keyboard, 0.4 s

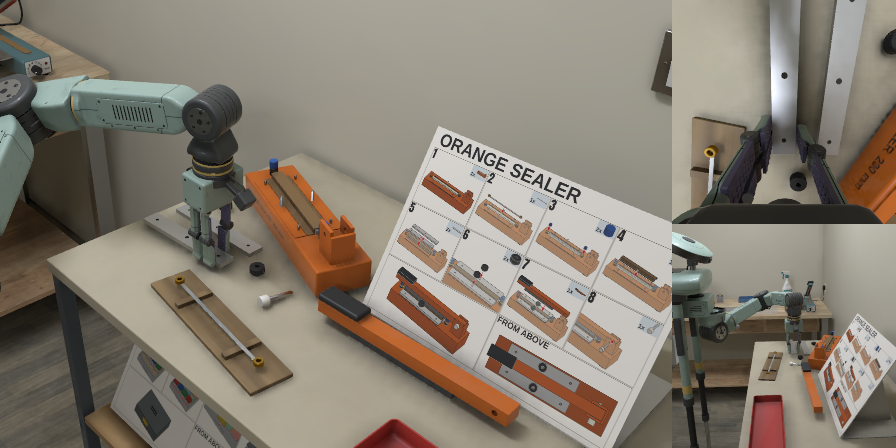R -175 762 1126, -4 100 3, 66 0 75, 30. Base. Camera 1630, 2 53 85, 100 -3 0

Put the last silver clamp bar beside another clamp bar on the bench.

> f5 z15
